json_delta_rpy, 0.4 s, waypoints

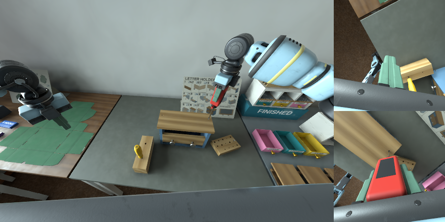R 524 -262 1110, 2 1 -100, 70 -71 1, 42. L 412 377 1076, -1 0 -100, 69 -72 0, 0. Base. Head -3 45. Camera 122 -3 1424, 71 -4 -70, -5 -100 0

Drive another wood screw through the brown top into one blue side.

{"right": {"position": {"x": 0.0, "y": -1.9, "z": -12.6}, "rotation": {"roll": -0.4, "pitch": 0.7, "yaw": -0.6}, "grip": 0.29}, "left": {"position": {"x": 1.2, "y": -0.7, "z": 0.1}}, "base": {"forward": -0.1, "left": -0.2, "turn_left": 0.0}}
